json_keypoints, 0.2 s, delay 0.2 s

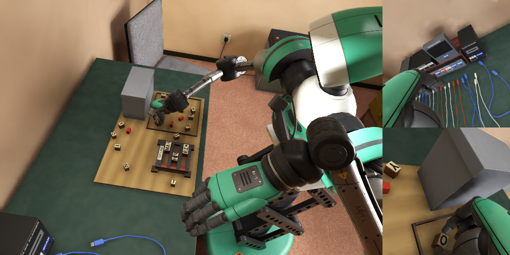R 470 -298 33, 0 0 -100, 44 -90 0, 10, tips 15 29 124, 15 66 125, 6 44 74, -10 40 66, -22 39 59. L 438 301 449, 0 0 -100, -100 0 0, 96, tips 15 12 123, 21 -106 124, 4 -106 125, -13 -107 122, -28 -104 102. Base. Camera 583 498 902, -21 -64 -74, -98 18 12
{"right": {"points": [470.1, -298.9, 153.2, 463.7, -284.8, 33.3, 477.1, -312.0, 33.2], "thumb": [15.4, 29.5, 124.5], "index": [15.4, 66.1, 125.3], "middle": [6.1, 43.6, 74.0], "ring": [-9.8, 40.3, 65.8], "little": [-21.5, 39.4, 59.1]}, "left": {"points": [437.9, 301.4, 569.1, 379.7, 301.3, 449.2, 495.7, 301.5, 449.0], "thumb": [15.1, 12.0, 123.1], "index": [21.1, -105.7, 124.2], "middle": [4.0, -106.2, 125.3], "ring": [-12.5, -106.9, 121.5], "little": [-28.1, -104.4, 102.2]}, "base": [0.0, 0.0, 0.000]}

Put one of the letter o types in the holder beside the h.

{"right": {"points": [465.9, -267.8, 172.6, 459.0, -256.6, 52.6, 472.8, -278.4, 52.5], "thumb": [15.5, 34.0, 123.2], "index": [15.4, 61.9, 124.1], "middle": [5.9, 43.9, 73.7], "ring": [-9.8, 40.0, 66.0], "little": [-20.8, 39.5, 59.3]}, "left": {"points": [438.0, 301.4, 569.1, 379.8, 301.3, 449.2, 495.8, 301.5, 449.0]}, "base": [0.1, 0.0, 0.000]}
